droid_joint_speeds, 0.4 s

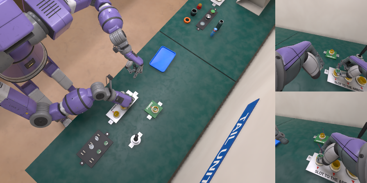R joints 59 -5 -61 82 8 -61 75, 487 229 60, -3 53 -85, 100 6 0, 7, tips 14 31 125, 16 62 126, 7 43 67, -10 41 59. L joints -7 68 14 127 40 -43 84, 446 313 136, 31 -52 -80, -85 -52 1, 0, tips 21 -44 81, 17 -48 124, 6 -43 75, -10 -40 66. Torso joints 452. Base. Camera 730 -87 1128, -20 32 -93, 78 62 5

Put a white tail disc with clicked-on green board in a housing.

[0.06, 0.04, -0.10, -0.03, 0.04, 0.04, 0.10, 1.00, 0.000, 0.000, 0.000, 0.000, 0.000, 0.000, 0.000, 0.000, 0.000, 0.000, 0.000, 0.000, 0.00, 0.00, 0.00, 0.00, 0.00, 0.00, 0.00, 1.00, 0.000, 0.000, 0.000, 0.000, 0.000, 0.000, 0.000, 0.000, 0.000, 0.000, 0.000, 0.000, -0.001, 0.000, 0.000, 0.000]
